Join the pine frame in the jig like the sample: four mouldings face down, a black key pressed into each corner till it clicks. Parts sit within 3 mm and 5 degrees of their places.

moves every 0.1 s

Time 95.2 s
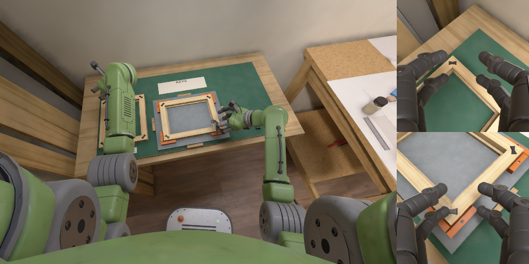C562 R519667354439569540555500584039t518473647i518527646m482528647r482472647e547623252 L396649383439568542557501582039t518528647i518472647m482472647r482528647e443613280 E503562

R503506503
R501511500
R499512499
R499515499r500501500
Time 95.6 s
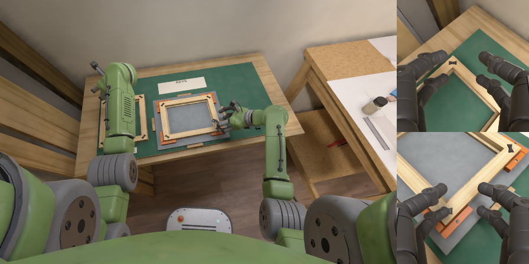C562 R519669356439568540555500584039t518473647i518527646m482528647r482472646e547624254 L397649383439568542557501582039t518528647i518472647m482472647r482528647e443613281 E503562

Rr500501501
R500514499
hold
Rr500501503
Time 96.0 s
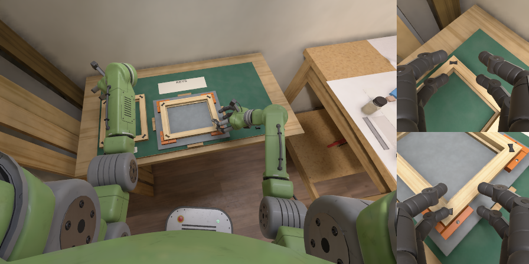C562 R519669356439568540555501583039t518473647i518527646m482528647r482472645e547624256 L397649383439568542557501582039t518528647i518472647m482472647r482528647e444613281 E503562

R500511498t500503500i500498501m500497500r500497503
R500499498t500504499i500496499m500495499r500502501
R501487498501498498500t500506498i500491498m500491498r500506500
R511477499501494499500
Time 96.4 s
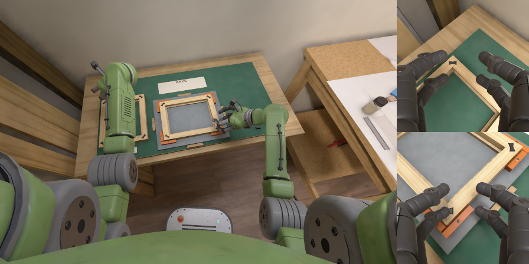C562 R519667355439569538554501584032t518476646i518524646m482523646r482473646e547623254 L397649383439568542557501582039t518528647i518472647m482472647r482528647e443613280 E503562

R524474498501489499500t500506499i500492498m500491498r500508498
R533484495501485499500t500506499i500493498m500492498r500508498
R537493495500482499500t500497502i500505502m500505502r500498502
R539499496500481499500
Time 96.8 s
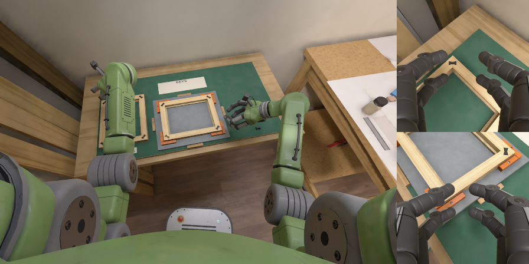C562 R531660354434570527538500593019t518482645i518516644m482515644r482481644e551619263 L397649383439568542557501582039t518528647i518472647m482472647r482528647e443613280 E503562

R540500497500481499500e521491535 Le500499501
R540501497500481499500
R539501497499482499500
R538505496499482499500
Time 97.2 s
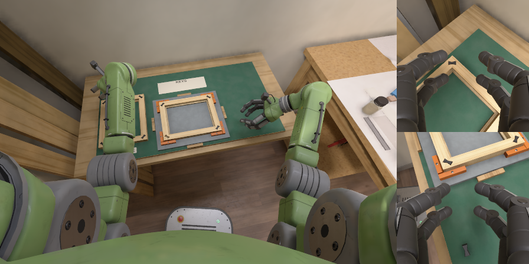C562 R547661352429570509512500599031t518477647i518523646m482523647r482476647e560614276 L396649382439568542557501582039t518528647i518472647m482472647r482528647e443612280 E503562

R537510495500482498500
R531511496500485498500
R524510497500488499500
R513507498
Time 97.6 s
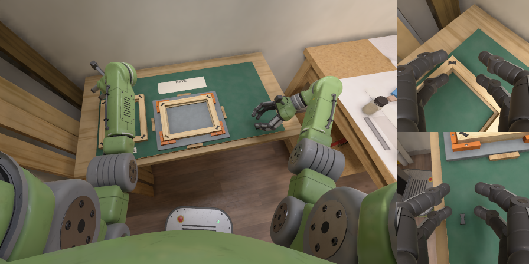C562 R560665350430571493490500599031t518477647i518523646m482523647r482476647e568609287 L396649382439568542557501582039t518528647i518472647m482472647r482528647e443612279 E503562

R505502498500498499500
hold
hold
hold
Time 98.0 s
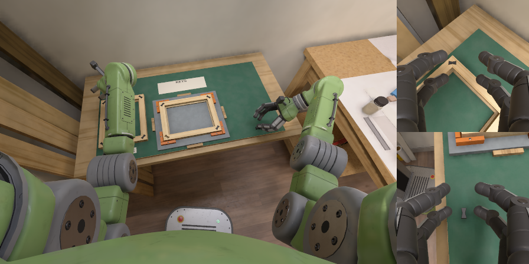C562 R561666350430571491488500599031t518477647i518523646m482523647r482476647e569609288 L396649382439568542557501582039t518528647i518472647m482472647r482528647e443612279 E503562

R499500500
R499504500t500505500i500495500m500495500r500506500
R499511500
R499516499t500501500i500499500m500498500r500502500
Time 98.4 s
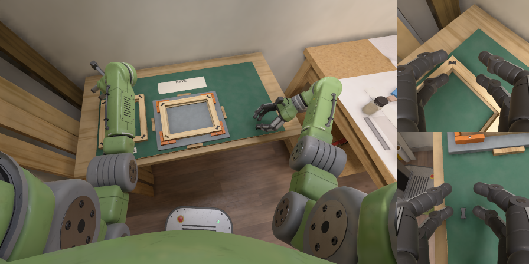C562 R561668350430571491488500599025t518480647i518521647m482521647r482479647e569610288 L396649382439568542557501582039t518528647i518472647m482472647r482528647e443612280 E503562

R499517499t500506498i500491497m500491497r500509497
R499514499t500501500i500499500m500499500r500501500
R499510498
R500506498
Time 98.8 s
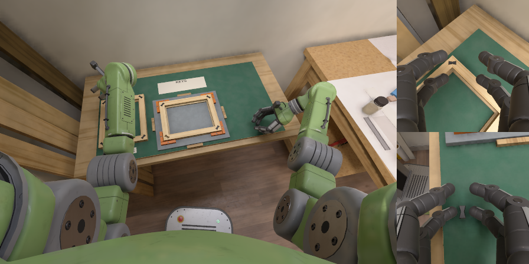C562 R561674350430571491488500599019t518482646i518517646m482517646r482483646e569613289 L396649382439568542557501582039t518528647i518472647m482472647r482528647e443612279 E503562

hold
R500500499
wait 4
R499499499
hold
hold
R499499499
hold
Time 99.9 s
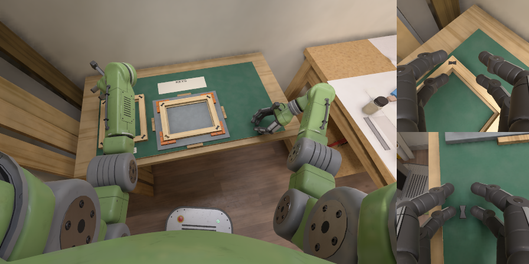C562 R561675350430571491488500599021t518482647i518518646m482518647r482482647e569614289 L396649382439568542557501582039t518528647i518472647m482472647r482528647e443612279 E503562

Rm500492500r500508500
Rm500491499r500510498
Rm500490498r500510498
Rm500491497r500509497
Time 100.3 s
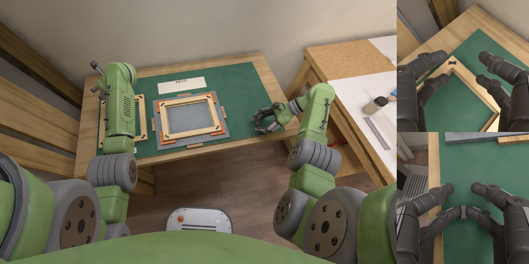C562 R561675350430571491488500599021t518482647i518518646m482511646r482490646e569614289 L396649382439568542557501582039t518528647i518472647m482472647r482528647e443612279 E503562

Rm500492497r500508498
Rm500489496r500510497
Rm500489496r500511496
Rm500488496r500512495
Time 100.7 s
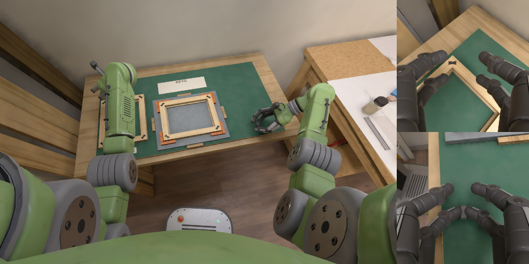C562 R561675350430571491488500599021t518482647i518518646m482509646r482491646e569614289 L396649382439568542557501582039t518528647i518472647m482472647r482528647e443612279 E503562

Rm500488495r500513494
Rm500487494
hold
hold
R500484499
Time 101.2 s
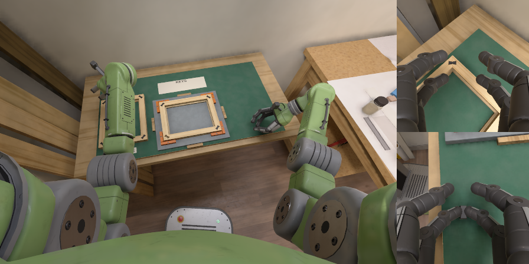C562 R561675350430571491488500599021t518482647i518518646m482509646r482491646e569614289 L396649382439568542557501582039t518528647i518472647m482472647r482528647e443612279 E503562

R497468499501501500500
R484462497501503500500e489490487
R467469492500506501500
R453481490500509501500
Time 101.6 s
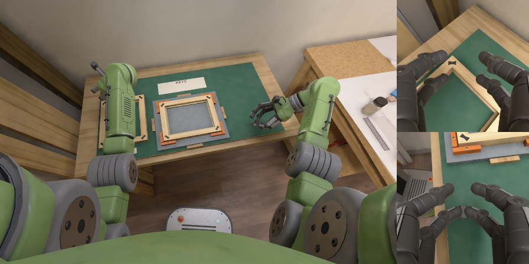C562 R554663349430571496493499600021t518482647i518518646m482509646r482491646e564611283 L396650382439568542557501582039t518528647i518472647m482472647r482528647e443613279 E503562

R444492489501511501500
R441498490501511501500
R441500490501512501500
R442500490501512501500e477517463 Le500499501
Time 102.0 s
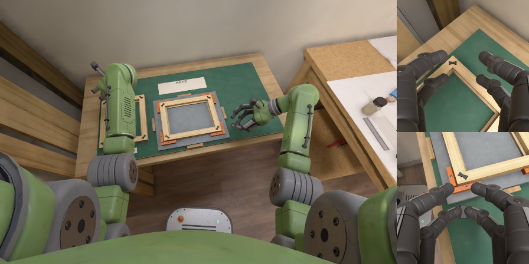C562 R532661346430571508509498600021t518482647i518518646m482509646r482492646e553617268 L396650383439568542557501582039t518528647i518472647m482472647r482528647e443613280 E503562

R442500489501512501500e487510478 Le500504501
R442499489501512500500
R442500489502512500500
R442500489502512501500
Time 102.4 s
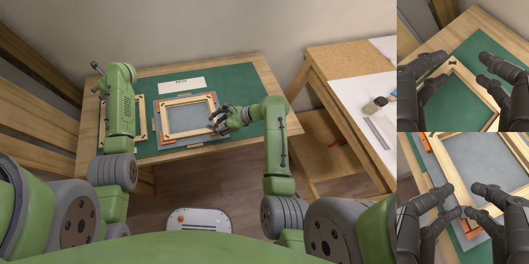C562 R508660343433572520525497597021t518482647i518518646m482509646r482492646e546620253 L396649383439568541557501582039t518528647i518472647m482472647r482528647e443613280 E503562

R442501489501512501500
R442503489501512500500
R442505490501512500500
R443507490501512500500
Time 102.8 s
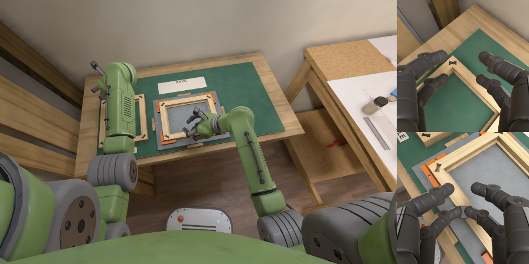C562 R484661340438572532541495591021t518482647i518518646m482509646r482492646e545621246 L397649383439568541557501582039t518528647i518472647m482472647r482528647e443613280 E503562

R444509490502511501500
R452509490502510501500
R462508492501508500500
R478503495
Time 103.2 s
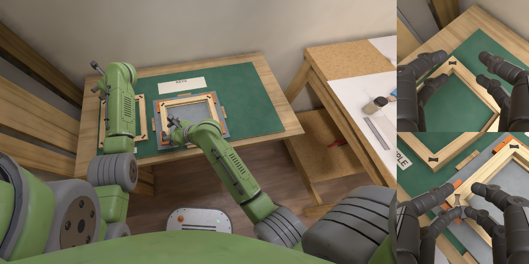C562 R465665337443571542554494584021t518482647i518518646m482509646r482492646e544622246 L397649383439568542557501582039t518528647i518472647m482472647r482528647e443613280 E503562

hold
R500500499
hold
hold
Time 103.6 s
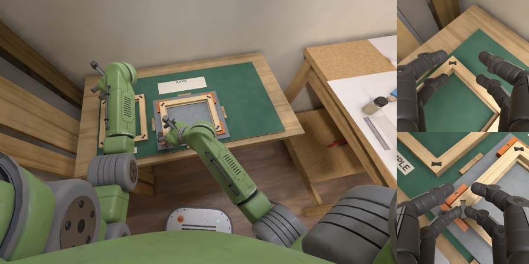C562 R463665336444571542555494584021t518482647i518518646m482509646r482492646e543622247 L397649383439568542557501582039t518528647i518472647m482472647r482528647e443613280 E503562

R498501501
R495502504
R494503505
R494503504
